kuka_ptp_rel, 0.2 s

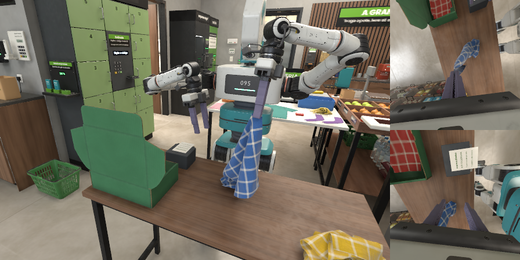R joints 83 47 -64 122 100 -97 1, 366 -130 220, 0 23 -97, -97 25 6, 60. L joints 129 28 -104 86 116 -88 140, 503 120 360, 20 -6 -98, -97 9 -20, 2. Torso joints 403. Base. Camera 1186 205 558, -85 -38 -36, -42 91 2

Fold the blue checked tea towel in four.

R: PTP_REL {A1 0.26, A2 -1.14, A3 -0.35, A4 0.15, A5 -0.36, A6 -0.14, A7 1.67}
L: PTP_REL {A1 -1.73, A2 1.31, A3 -0.77, A4 0.62, A5 -2.05, A6 1.16, A7 -2.93}
L: GRIP(3.6)
